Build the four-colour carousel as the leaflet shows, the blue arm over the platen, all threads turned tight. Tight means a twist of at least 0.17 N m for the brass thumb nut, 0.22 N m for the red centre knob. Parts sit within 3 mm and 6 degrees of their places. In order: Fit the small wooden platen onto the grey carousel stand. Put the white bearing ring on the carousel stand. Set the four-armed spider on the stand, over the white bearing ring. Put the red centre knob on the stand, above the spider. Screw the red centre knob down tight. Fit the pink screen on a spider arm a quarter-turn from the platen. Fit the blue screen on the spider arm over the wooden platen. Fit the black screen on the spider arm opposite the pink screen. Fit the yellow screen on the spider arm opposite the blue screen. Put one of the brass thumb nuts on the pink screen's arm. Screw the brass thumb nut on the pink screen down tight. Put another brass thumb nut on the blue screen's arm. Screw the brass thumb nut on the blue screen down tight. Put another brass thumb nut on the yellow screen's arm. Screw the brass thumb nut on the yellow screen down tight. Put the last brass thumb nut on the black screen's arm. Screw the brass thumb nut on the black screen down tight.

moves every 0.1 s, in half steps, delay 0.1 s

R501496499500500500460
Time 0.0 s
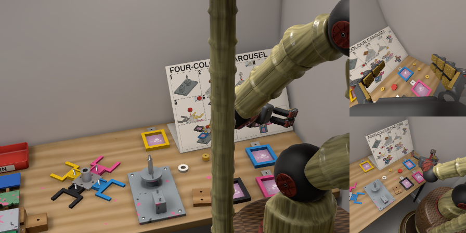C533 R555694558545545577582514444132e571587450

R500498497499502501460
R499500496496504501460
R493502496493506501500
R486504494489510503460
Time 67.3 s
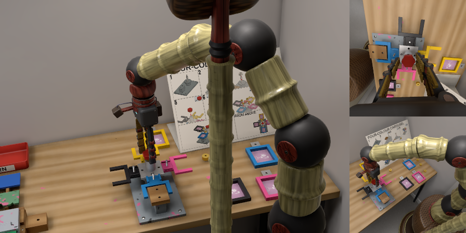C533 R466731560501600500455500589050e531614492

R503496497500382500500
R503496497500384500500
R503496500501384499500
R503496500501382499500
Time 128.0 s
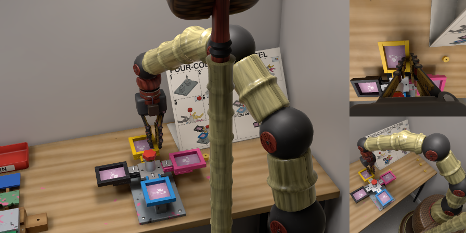C533 R468742589501600500597499523012e523625512

hold
hold
hold
R501488499
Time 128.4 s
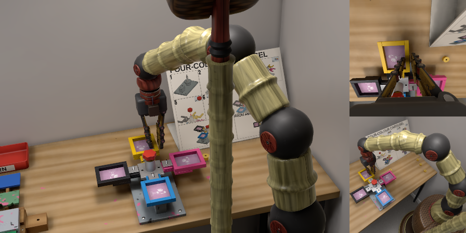C533 R469742589501600500597499523021e523625512

R504476499500502500500
R514460500503506503500
R527452498506510503520
R540458500510516507500
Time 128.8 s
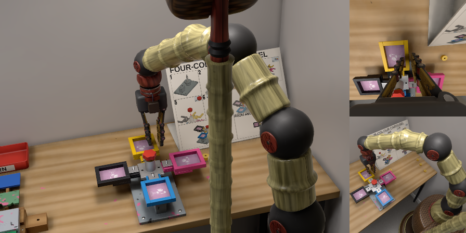C533 R469738589500600501598500521021e525623511

R548474502516520513500
R557488502519524515500
R562498502517528514500
R569510501510530510500
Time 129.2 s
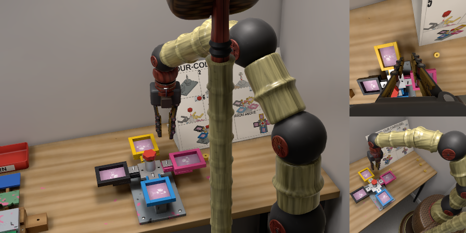C533 R479732590493599512600507507025e535617501

R575520504501532504500
R575530504493532499500
R569534501486530494500
R564538498479528490500
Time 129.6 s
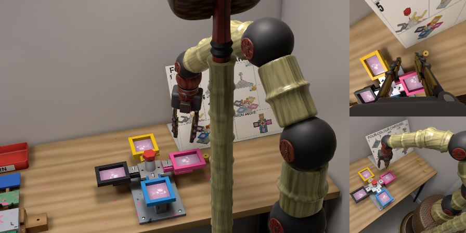C533 R495737591492598516598511483041e541616498

R558540498476524490500
R548544500482520493500
R540544500490516496500
R525534497496510496500
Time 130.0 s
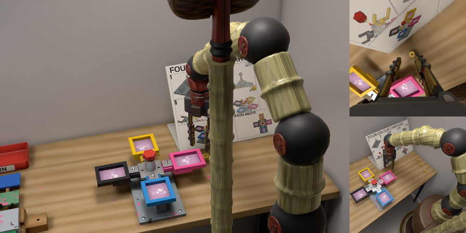C533 R507747591499600501593501464041e541620508

R511522497
R501508499
R501500499
hold
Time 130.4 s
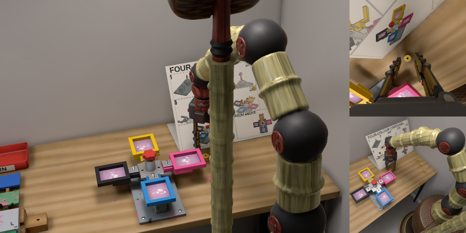C533 R510753591501600499592499460041e540622512

hold
R501500499501500501500
R501506499501502501500
R503514497501502501500
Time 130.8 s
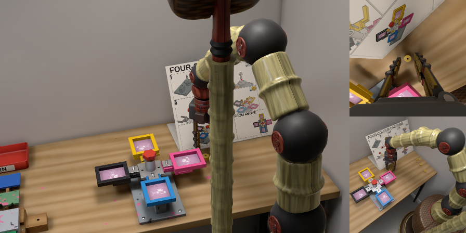C533 R510753591500600500592499460041e540622511

R503520497503502503500
R501516496
R501508496
R501502499
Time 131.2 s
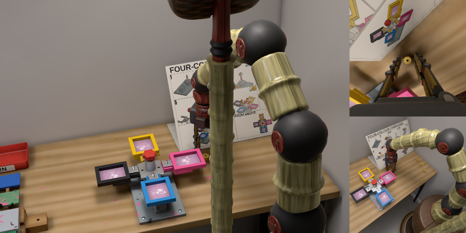C533 R510757591499600501591501459041e540623512

hold
hold
R503496497500500500474
hold
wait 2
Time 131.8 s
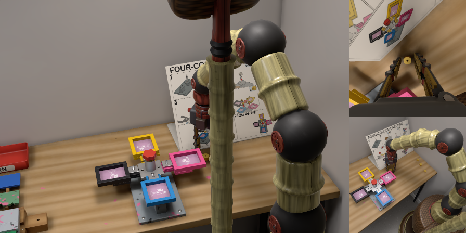C533 R510758591499600501591501459041e540623513

hold
hold
hold
hold
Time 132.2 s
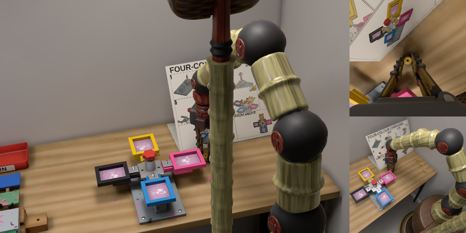C533 R510758591499600501591501459023e540623513

hold
R501498499500500500490
hold
Re500512497
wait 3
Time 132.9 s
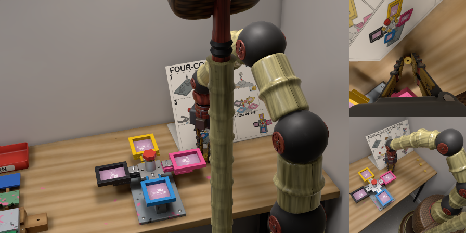C533 R510758591500600501591501459023e540624512

R501488499
R501476499
R500456497
R499438493
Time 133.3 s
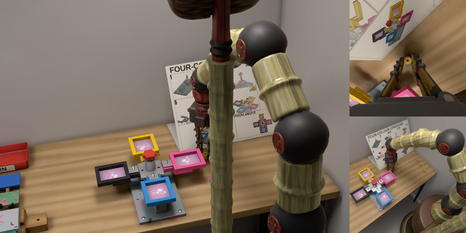C533 R510755591500600501591501459022e540623511

R491420489501500501500
R483408483506500503500
R474408475511500506500
R464416468517500508500
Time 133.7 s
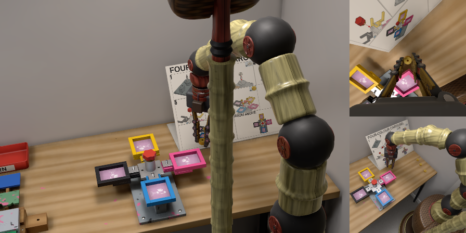C533 R507738588498600505591504459022e543617502

R456432459520500511500
R447452454517500511500
R439478445507502510500
R433496443496502504500
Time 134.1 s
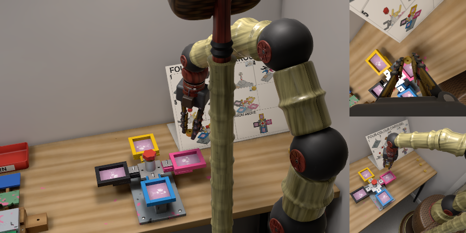C533 R496725579491598518590516460022e547611485

R440510447484500496500
R449516452477500489500
R459522459477500489500
R466520466482500490500
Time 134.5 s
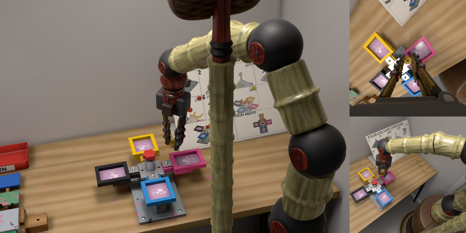C533 R483728568496600507590506457022e543612486

R480516475489500494500
R490512485
R497508492
R500504497
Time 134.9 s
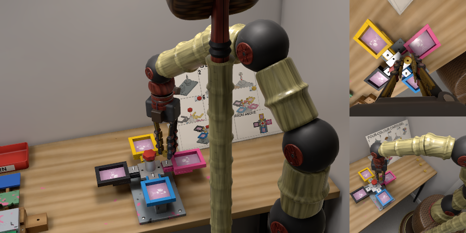C533 R479732563500600500590500457022e537614490

R501502499
hold
R501498499
hold
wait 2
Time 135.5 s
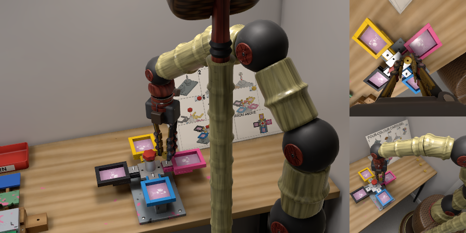C533 R478733563500600500590500457022e537614491

R504502499
R503506500
R501508499499500499500
R501506499
R503508497500500500500
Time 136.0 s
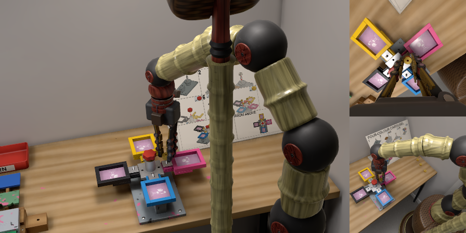C533 R478735563500600500590500457022e536614492

R503506497
R501510499
R501508499
R501506499
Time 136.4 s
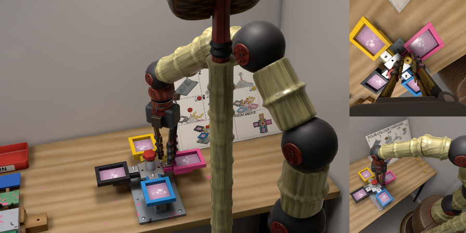C533 R478737563500600500590500457022e535615493

R501506499
R501496499
hold
hold
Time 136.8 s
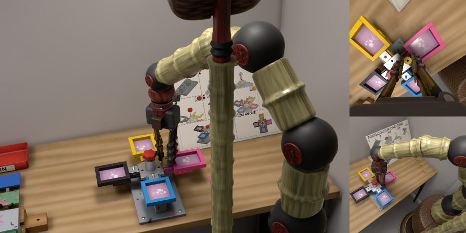C533 R479738563500600500590499457022e535615493

hold
hold
hold
R503496500501542501500
R503498500501584501500
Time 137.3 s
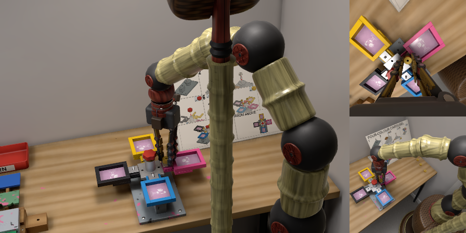C533 R479738563500600500589499454022e535615493

R503498500500598500500
R503498500500600500500
R503496500501600501500
R503498500500596500510
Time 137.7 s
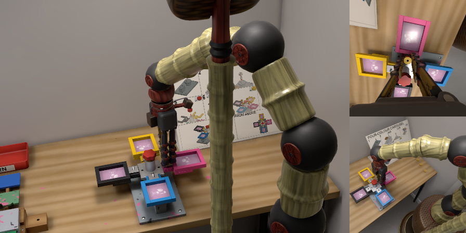C533 R479738563500600500534499406022e535615493

R503498500500572500509
R503498500501548499500
R503496500501536499500
R503496497500532500500
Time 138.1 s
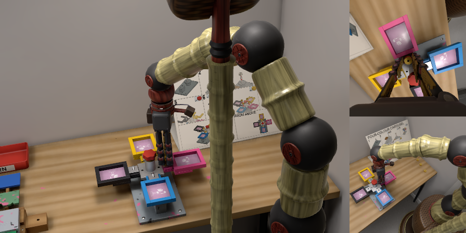C533 R479738563501600500485500401032e535615493

R503496497501532501500
R503496497501522501500
R503496497500470500500
R501498499500412500500
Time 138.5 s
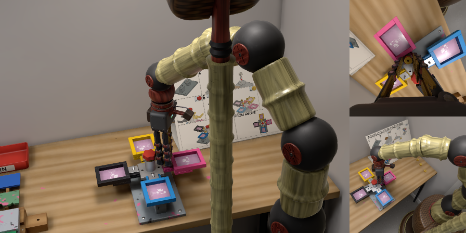C533 R479738563500600500470500405032e535615493

R501498499500386500500
R501496499500384500500
R501496499500384500500
R501496499500382500486
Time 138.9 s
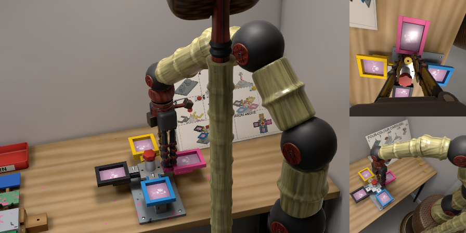C533 R479738563500600500550500414032e535615493

R503496497500382500500
R503496497500398500500
R503496497500482500500
R501496499500570500500
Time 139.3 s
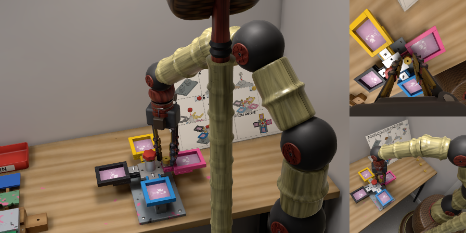C533 R479738563500600500596500471031e535615493

R501498499500610500500
R503498497500616500500
R503498497500618500500
R503498497500612500509
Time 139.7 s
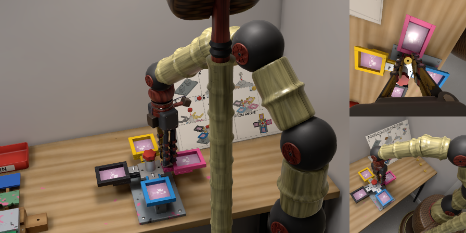C533 R479738563500600500546500411023e535615493

R503498497500584500500
R503498497500556500500
R503498497500542500500
R503498497500538500500
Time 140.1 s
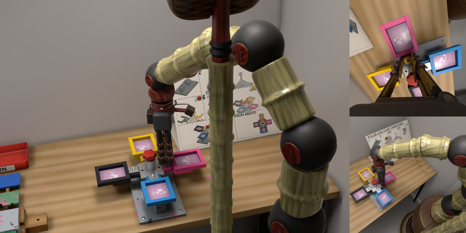C533 R479738563501600500489500401023e535615493

R501496499500538500500
R501496499500528500500
R503496500500472500500
R503496500500414500500
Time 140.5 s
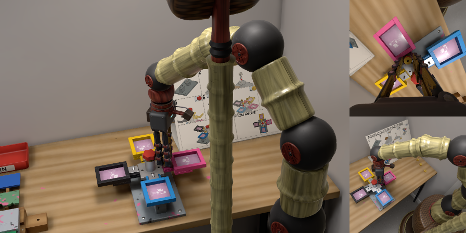C533 R479738563501600499470500405032e535615493

R501496499501388501500
R501496499501382501500
R501496499500382500500
R501496499500382500486
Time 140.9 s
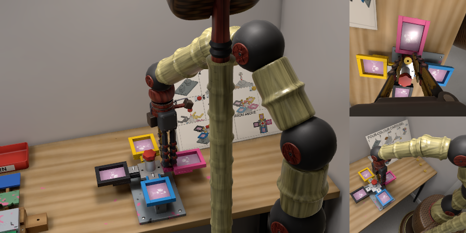C533 R479738563500600500551500414032e535615493

R501496499500382500500
R503496497500400500500
R503496497500482500500
R503498497500570500500
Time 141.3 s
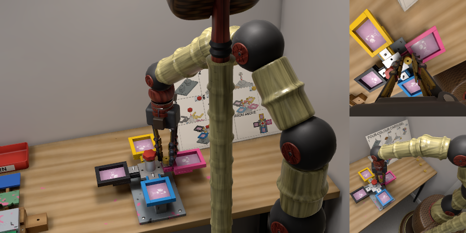C533 R479738563500600500596500471023e535615493

R503496497500610500500
R503496497500612500500
R501496499500584500494
R501496499500556500500
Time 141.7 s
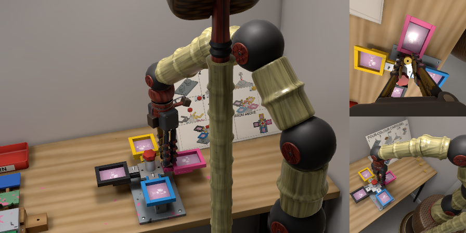C533 R479738563501600500550499413023e535615493

R501496499500542500500
R501496499500538500500
R501496499501538501500
R501496499501544501510
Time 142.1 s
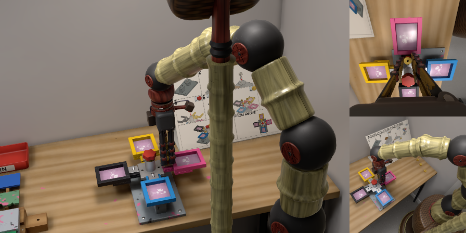C533 R479738563501600499519499402023e535615493

R501496499500572500509
R501496499500584500500
R503496500501516501500
R503496500501436501500
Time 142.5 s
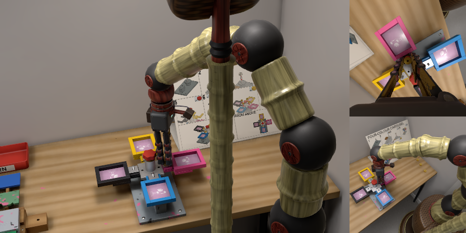C533 R479738563501600499473500404023e535615493

R503498497500424500500
R503498497500444500500
R501496499500458500500
R501496499500462500500
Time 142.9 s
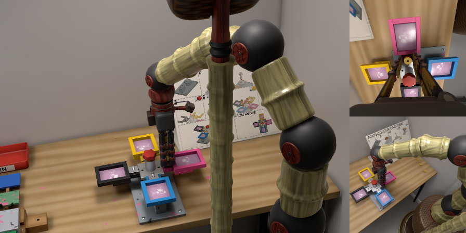C533 R479738563501600500522500402032e535615493

R501496499500462500500
R503498497500456500500
R503498497500428500500
R501496499500400500486
